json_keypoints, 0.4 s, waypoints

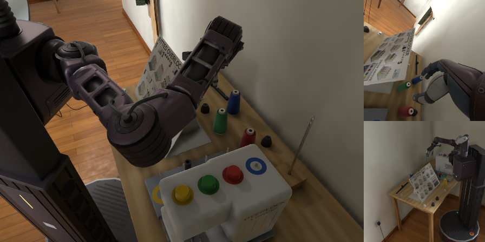R 224 -470 346, 7 -6 -100, 96 29 4, 47, tips 12 10 105, 20 69 105, 5 68 105, -8 34 56, -18 33 50. Base. Camera -359 -572 769, 66 23 -72, 30 -95 -2
{"arm": {"points": [215.7, -462.4, 465.3, 191.8, -479.6, 344.3, 255.4, -460.4, 347.3], "thumb": [12.5, 9.6, 104.6], "index": [20.1, 68.9, 105.4], "middle": [4.8, 68.5, 104.8], "ring": [-8.4, 34.1, 55.8], "little": [-18.4, 33.1, 49.8]}, "base": [0.0, 0.0, 0.000]}

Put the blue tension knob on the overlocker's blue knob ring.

{"arm": {"points": [234.1, -542.0, 386.6, 203.2, -556.5, 266.8, 269.3, -565.2, 269.4], "thumb": [12.3, 10.1, 104.5], "index": [20.1, 69.2, 105.4], "ring": [-8.4, 34.0, 55.0], "little": [-18.1, 33.1, 49.6]}, "base": [-0.1, 0.0, 0.001]}
